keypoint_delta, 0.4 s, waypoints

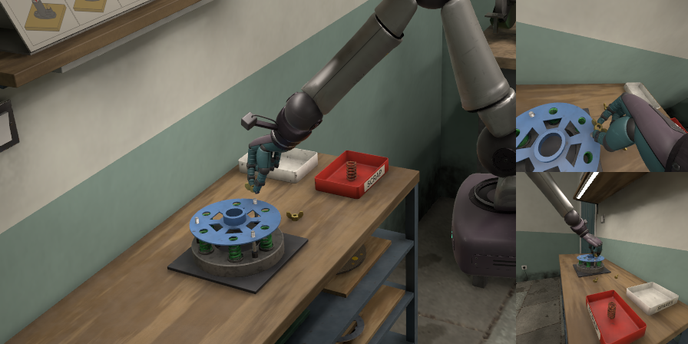R -76 845 1643, -28 95 -11, -38 0 93, 4, tips 16 32 124, 16 59 126, 7 44 67, -10 41 59, -21 41 53. Camera 1815, -4 44 89, 100 8 0

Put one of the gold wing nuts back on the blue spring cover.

R498510494500499503503500494t501506499i501495499m500500500r500500500l500500500
